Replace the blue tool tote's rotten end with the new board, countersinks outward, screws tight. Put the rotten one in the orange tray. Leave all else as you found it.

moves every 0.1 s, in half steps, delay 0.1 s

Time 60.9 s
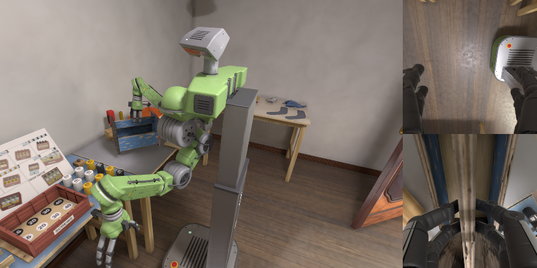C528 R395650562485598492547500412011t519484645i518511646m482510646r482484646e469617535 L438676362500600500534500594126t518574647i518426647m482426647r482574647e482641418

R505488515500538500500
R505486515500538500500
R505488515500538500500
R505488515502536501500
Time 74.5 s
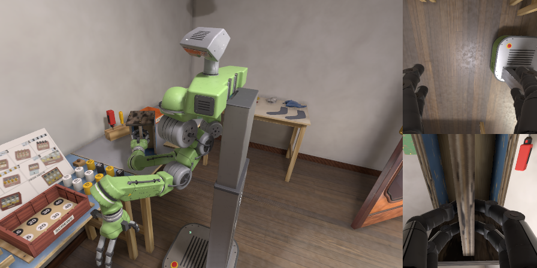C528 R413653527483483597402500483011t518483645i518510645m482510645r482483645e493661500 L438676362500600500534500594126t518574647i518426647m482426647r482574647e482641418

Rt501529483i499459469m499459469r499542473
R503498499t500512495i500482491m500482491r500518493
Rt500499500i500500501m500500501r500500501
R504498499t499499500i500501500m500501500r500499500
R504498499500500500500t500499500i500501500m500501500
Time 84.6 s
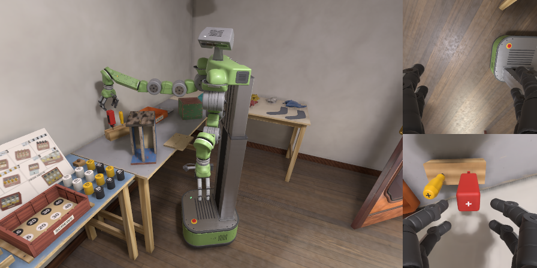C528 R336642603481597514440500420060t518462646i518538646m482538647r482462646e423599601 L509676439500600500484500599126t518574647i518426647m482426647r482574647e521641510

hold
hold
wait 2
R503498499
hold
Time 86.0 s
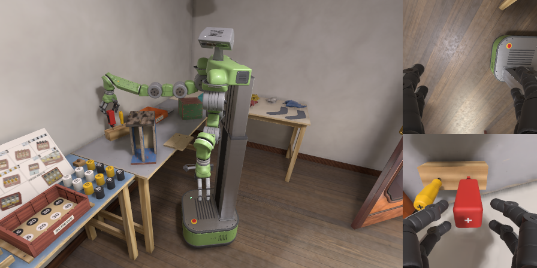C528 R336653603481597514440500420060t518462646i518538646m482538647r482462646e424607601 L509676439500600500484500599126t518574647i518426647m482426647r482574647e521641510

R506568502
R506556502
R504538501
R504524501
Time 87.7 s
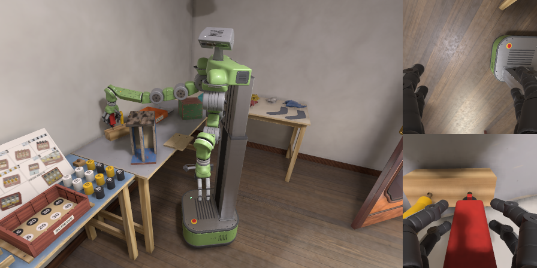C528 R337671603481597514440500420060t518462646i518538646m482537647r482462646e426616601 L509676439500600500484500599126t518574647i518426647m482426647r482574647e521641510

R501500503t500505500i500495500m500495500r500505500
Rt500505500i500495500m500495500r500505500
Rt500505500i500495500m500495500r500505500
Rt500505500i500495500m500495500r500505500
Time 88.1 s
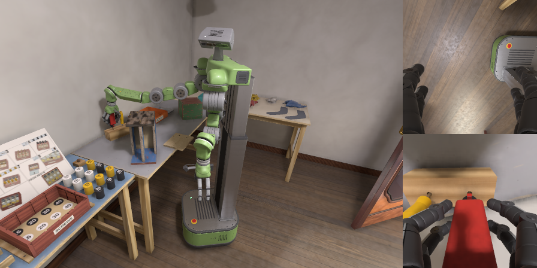C528 R336672603481597514440500420047t518469646i518532647m482531647r482468647e426615601 L509676439500600500484500599126t518574647i518426647m482426647r482574647e521641510

R504498501t500505500i500495500m500495500r500505500
Rt500505500i500495500m500495500r500505500
Rt500500501i500499500m500499500r500501500
Rt500515495i500477493m500477492r500522493
Rt500531486i500457478m500456477r500542478
Rt500541477i500446464m500446463r500554464
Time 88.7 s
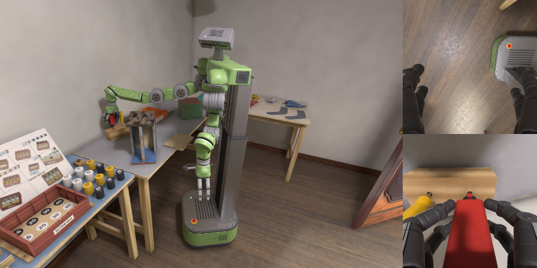C528 R336672603481597514440500420038t518473647i518527647m482526647r482473647e426615601 L509676439500600500484500599126t518574647i518426647m482426647r482574647e521641510

hold
Rt500539478m500447465r500552466
Rt500538479
hold
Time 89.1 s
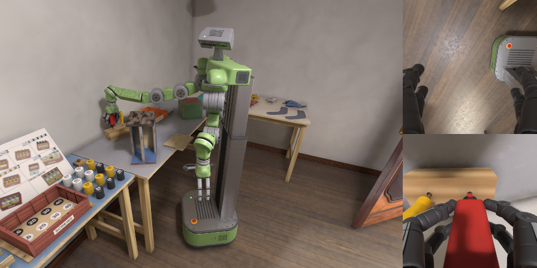C528 R336672603481597514440500420035t519476646i518526646m482525646r482475645e426616601 L509676439500600500484500599126t518574647i518426647m482426647r482574647e521641510

hold
Rt499533483i500452472m500453472r500547473
Rt499527488i500459480m500460480r500540481
Ri500459479
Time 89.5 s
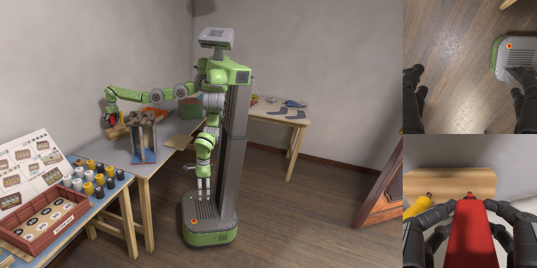C528 R336672603481597514440500420035t519476646i518526646m482525646r482475646e426616601 L509676439500600500484500599126t518574647i518426647m482426647r482574647e521641510

R504494501
hold
hold
hold
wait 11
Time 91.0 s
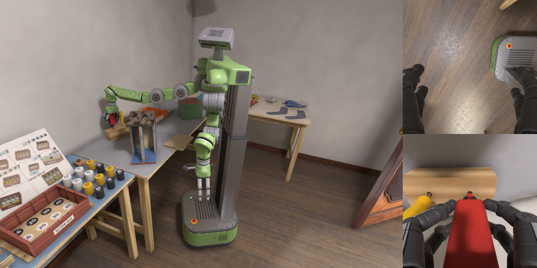C528 R336672603481597514440500420035t519475646i518526646m482525646r482474646e426616601 L509676439500600500484500599126t518574647i518426647m482426647r482574647e521641510

hold
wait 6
R504476499
R504452499
R502422501t499530487i501456477m501457478r501542478
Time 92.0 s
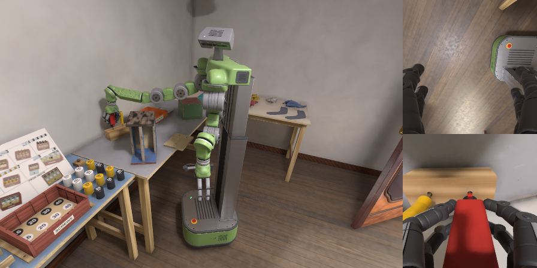C528 R337671603481597514440500420035t519475646i518526646m482525646r482474646e426615601 L509676439500600500484500599126t518574647i518426647m482426647r482574647e521641510

R503402503t499532485i501454474m501455475r501545475
R500392511497498503500t500535482i501450469m501451470r501549471
R499398521494494506500t500538479i501447464m501447465r501552466
R494408540492488510500
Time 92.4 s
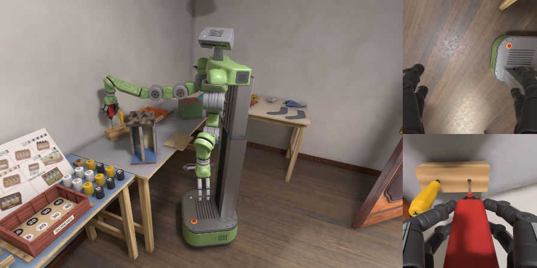C528 R336653604479597513441498419035t518475646i518526646m482525646r482475646e424609602 L509676439500600500484500599126t518574647i518426647m482426647r482574647e521641510

R495420562492484510500
R506450579502480507500
R518478589514476503500
R529500587520476497500
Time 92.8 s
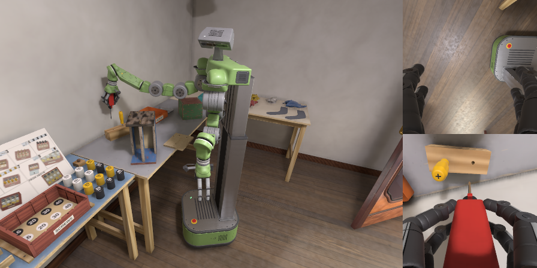C528 R335637615472596507451492413035t519476645i518526646m482525646r482475646e425605609 L509676439500600500484500599126t518574647i518426647m482426647r482574647e521641510

R536500578523476495500
R546490561518474491500
R554470540512474489500
R554442510501474490500
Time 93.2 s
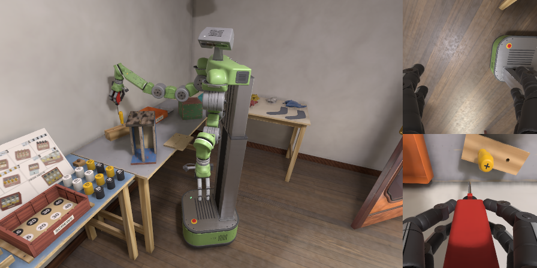C528 R342637631473595515468506406035t519476645i518526646m482525646r482475646e429611615 L509676439500600500484500599126t518574647i518426647m482426647r482574647e521641510

R548424485490478492500
R538428475485484495500
R527446478487488495500
R515470486e506466500
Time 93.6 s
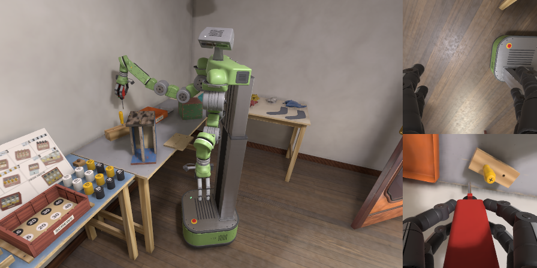C528 R351624631475596507483503401035t519476645i518526646m482525646r482475646e432604618 L509676439500600500484500599126t518574647i518426647m482426647r482574647e521641510

Re503478499
hold
hold
hold
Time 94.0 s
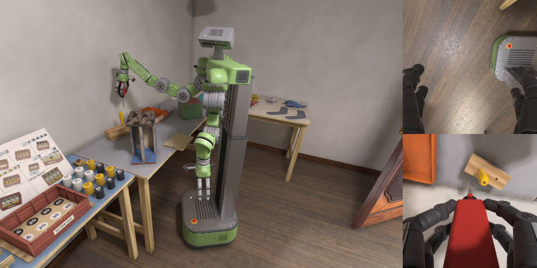C528 R353621629476597504486501401035t519476645i518526646m482525646r482475646e433600618 L509676439500600500484500599126t518574647i518426647m482426647r482574647e521641510

hold
hold
hold
R503498499
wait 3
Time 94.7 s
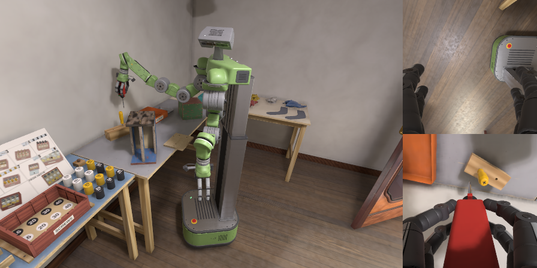C528 R352621629476597504486501401035t519476645i518526646m482525646r482475646e433600618 L509676439500600500484500599126t518574647i518426647m482426647r482574647e521641510

R504494499
R504486499 L503490499
R504474499e500472500 L503478499e500478500
R504458499e500458500 L502462501e500464500
R504446499e498448499 L504452501e500454500
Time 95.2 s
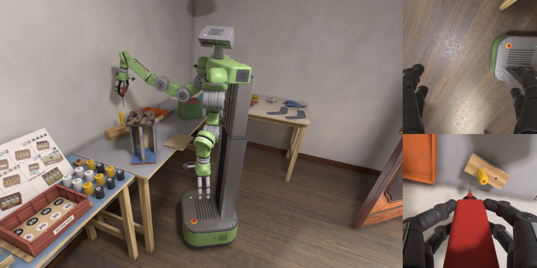C528 R352618629476597504486501401035t519476645i518526646m482525646r482475646e433598618 L509673439500600500484500599126t518574647i518426647m482426647r482574647e521639510

R504440499e496444501 L504444499e500444500
R503442499e496444501 L503444499e501444498
R503450499e498450499 L502452501e501452498
R503456499e498456499 L502458501e500458500
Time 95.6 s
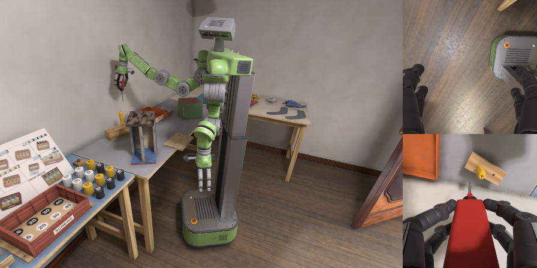C528 R352607629476597504486500401035t519476645i518526646m482525646r482475646e433587618 L509661439500600500484500599126t518574647i518426647m482426647r482574647e521628510

R504454499e498456499 L503458499e501458498
R504450499e497454501 L503454499e501456498
R504452499e497456501 L503456499e501458498
R504456499e498458499 L502460501e500460500
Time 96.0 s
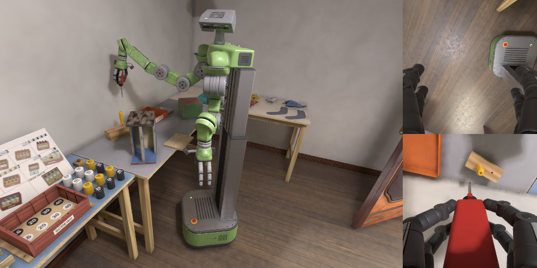C528 R352598629476597504486500401035t519476645i518526646m482525646r482475646e433578618 L509652439500600500484500599126t518574647i518426647m482426647r482574647e521619510

R504456499e498458499 L502460501e500460500
R504456499e498458499 L503458499e501460498
R504456499e497458501 L503460499e501462498
R504466499i501447463m501448465r501552466e500464500 L503468499e500468500
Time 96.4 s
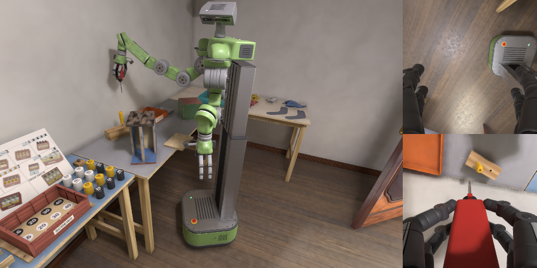C528 R353589629476597504486501401035t519476645i518526646m482525646r482475646e433569618 L509644439500600500484500599126t518574647i518426647m482426647r482574647e521610510

R503476499i501447463m501448465r501552466e500474500 L503480499e500480500
Ri501447464m501448466r501552466e497492501
L504500501
Re498496499 Le501500503
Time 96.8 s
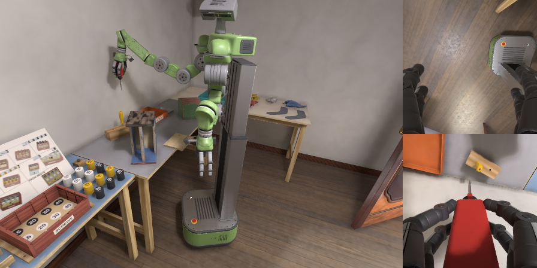C528 R353586629476597504486501401035t519476645i518526646m482525646r482475646e433564618 L509640439500600500484500599126t518574647i518426647m482426647r482574647e521605510

hold
hold
B500501500
Ri501447464m501448466r501552466 L503498499 B497506500
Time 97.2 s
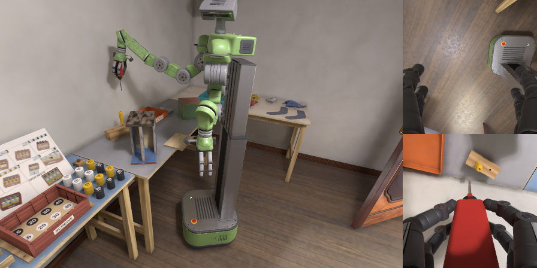C528 R352586629476597504486501401035t519476645i518526646m482525646r482475646e433564618 L509640439500600500484500599126t518574647i518426647m482426647r482574647e521605510

R504494499i501447464m501448466r501552466 B493515501
Ri501447464m501448466r501552466 B488525501
Ri501447464m501448466r501552466 B483534501
Ri501447463m501448466r501552466 B479542501
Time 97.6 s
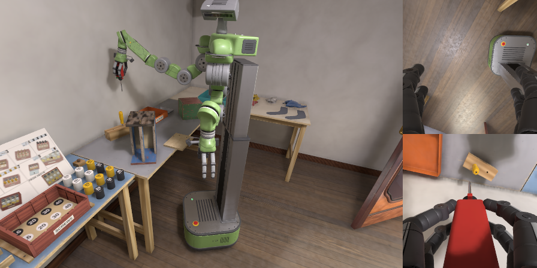C528 R356587624477597503486500401035t519476645i518526646m482525646r482475646e437564613 L513640434501600500484501599126t518574647i518426647m482426647r482574647e524605504

Ri501447463m501448466r501552466 B476549502
Ri501447463m501448466r501552466 B474555502
Ri501447463m501448466r501552466 B471559502
Ri501447463m501448466r501552466 B470561502
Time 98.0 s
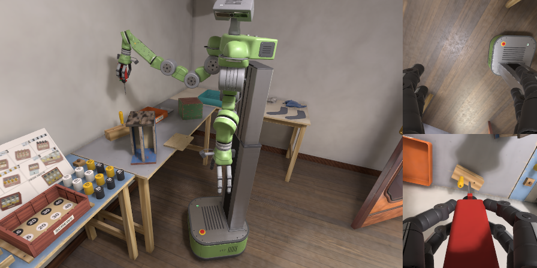C528 R370586602476597504487501401035t519476645i518526646m482525646r482475646e450564594 L528640413500600500484500599126t518574647i518426647m482426647r482574647e537605486

Ri501447463m501448466r501552466 B469563503
Ri501447463m501448466r501552466 B469563503
Ri501447463m501448466r501552466 B470561502
Ri501447463m501448466r501552466 B472558502
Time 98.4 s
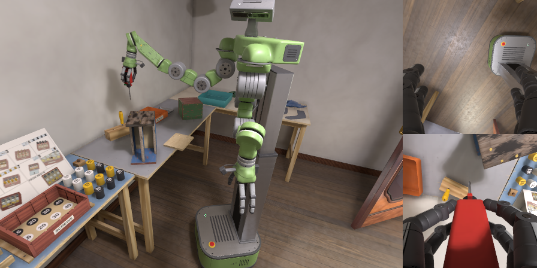C528 R387586577476597503487501401035t519476645i518526646m482525646r482475646e466564570 L546640389500600500483500599126t518574647i518426647m482426647r482574647e554605463

Ri501447463m501448466r501552466 B474553502
Ri501447463m501448466r501552466 B477547502
Ri501447463m501448466r501552466 B480540501
Ri501447463m501448466r501552466 B484532501
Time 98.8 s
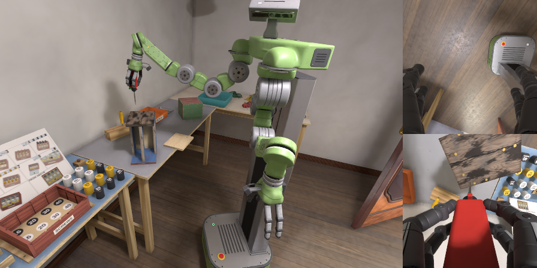C528 R401585555476597504488501401035t519476645i518526646m482525646r482475646e480564549 L561641369500600501482499598126t518574647i518426647m482426647r482574647e570605442

Ri501447463m501448466r501552466 B489523501
Ri501447463m501448466r501552466 B494513501
Ri501447463m502448466r501552466
Ri501447463m502448466r502552466
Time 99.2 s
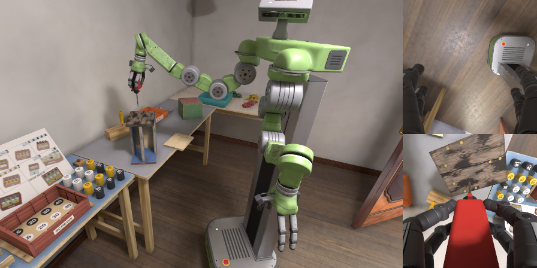C528 R407585548476597504488501401035t519476645i518526646m482525646r482475646e487564539 L567641361500600501482499598126t518574647i518426647m482426647r482574647e577605433

Ri501447463m502448466r502552466
Ri501447463m502448466r502552466
Ri501447463m502448466r502552466
Ri502447463m502448466r502552466
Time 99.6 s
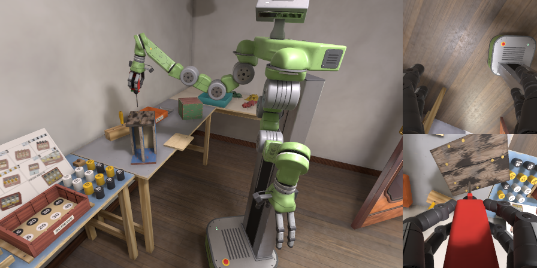C528 R405586550476597503488500401035t519476645i518526646m482525646r482475646e487564539 L566640363500600500482500598126t518574647i518426647m482426647r482574647e577605433

Ri502447463m502448466r502552466
Ri502447463m502448466r502552466
Ri502447463m502448466r502552466
Ri502447463m502448466r502552466
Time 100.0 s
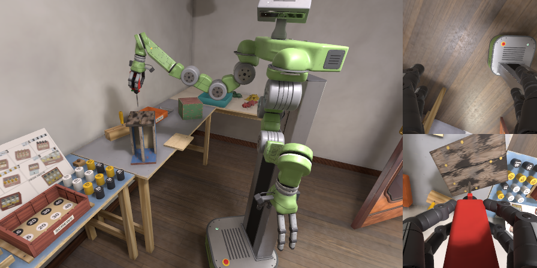C528 R406586548476597503488501401035t519476645i518526646m482525646r482475646e487564539 L567640362500600500482500598126t518574647i518426647m482426647r482574647e577605433

Ri502447463m502448466r502552466
R509496505i502447463m502448466r502552466
R514494509i502447463m502448466r502552466
R514494507i502447463m502448466r502552466
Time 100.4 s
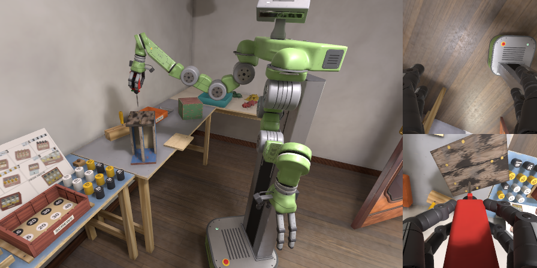C528 R406586550476597503488501401035t519476645i518526646m482525646r482475646e487564539 L566640362500600500482500598126t518574647i518426647m482426647r482574647e577605433

R509496503i502447463m502448466r502552466
Ri502447463m502448466r502552466
Ri502447463m502448466r502552466
Ri502447463m502448466r502552466
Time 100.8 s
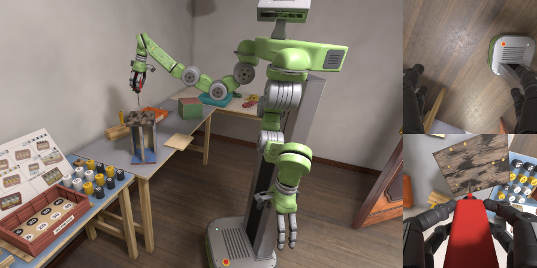C528 R407586550476597503488500401035t519476645i518526646m482525646r482475646e488565540 L566640362500600500482500598126t518574647i518426647m482426647r482574647e577605433

Ri502447463m502448466r502552466
Ri502447463m502448466r502552466
Ri502447463m502448466r502552466
Ri502447463m502448466r502552466
Ri502447463m502448466r502552466
Ri502447463m502448466r502552466
Ri502447463m502448466r502552466
Ri502447463m502448466r502552466
Ri502447463m502448466r502552466
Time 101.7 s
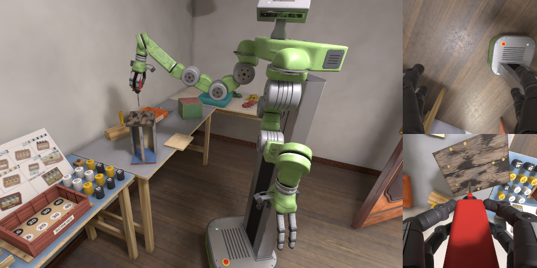C528 R407586550476597503488501401035t519476645i518526646m482525646r482475646e488564540 L566640362500600500482500598126t518574647i518426647m482426647r482574647e577605433

Ri502447463m502448466r502552466
Ri502447463m502448466r502552466
R505500493499498502500i502447463m502448466r502552466
R510508478497496501500i502447463m502448466r502552466
R515518457498492499500i502447463m502448466r502552466
R521530435500488500500i502447463m502448466r502552466
R523536423500486500500i502447463m502448466r502552466
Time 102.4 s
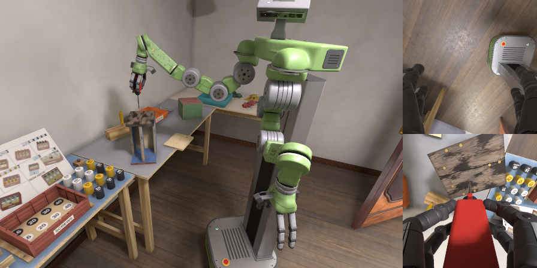C528 R408588546476597502491499400035t519476645i518526646m482525646r482475646e489567538 L566640362500600500482500598126t518574647i518426647m482426647r482574647e577605433

R522536425500486500500i502447463m502448466r502552466
R519530435500488500500i502447463m502448466r502552466
R517524445500490500500i502447463m502448466r502552466e515522476
R515520458500492500500i502447463m502448466r502552466e513514481
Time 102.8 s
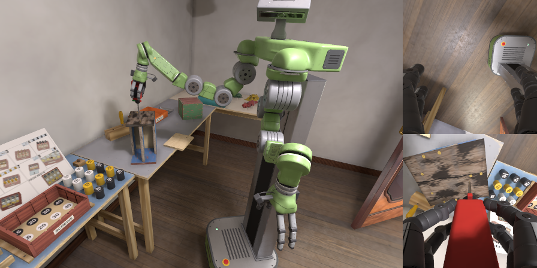C528 R412596531475597500501500400035t519476645i518526646m482525646r482475646e493576531 L566640362500600500482500598126t518574647i518426647m482426647r482574647e577605433

R510512472498494499500i502447463m502448466r502552466
R507506486498496499500i502447463m502448466r502552466
Ri502447463m502448466r502552466
R503498499i502447463m502448466r502552466
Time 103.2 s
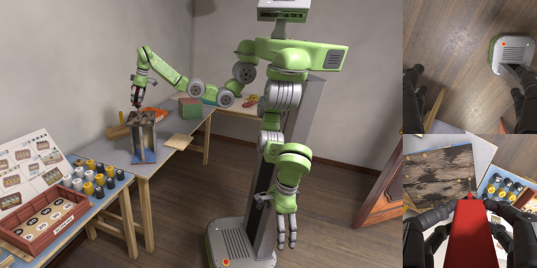C528 R414599524475597498505499400035t519476645i518526646m482525646r482475646e496578528 L566640362500600500482500598126t518574647i518426647m482426647r482574647e577605433

Ri502447463m502448466r502552466
Ri502447463m502448466r502552466
Ri502447463m502448466r502552466
Ri502447463m502448466r502552466
Ri502447463m502448466r502552466
R508498503i502447463m502448466r502552466
R512500502i502447463m502448466r502552466
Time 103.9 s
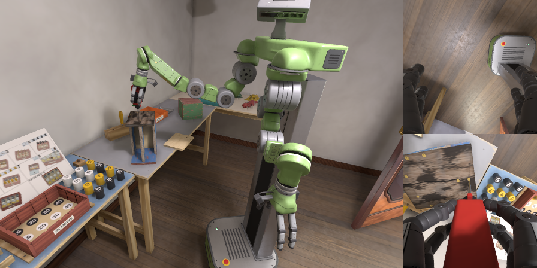C528 R414600524476597498506499400035t519476645i518526646m482525646r482475646e495578528 L566640362500600500482500598126t518574647i518426647m482426647r482574647e577605433

R510506501i502447463m502448466r502552466
R506514502i502447463m502448466r502552466
R504520501i502447462m502448466r502552466
R504526501t499538480i502447463m502448466r502552466
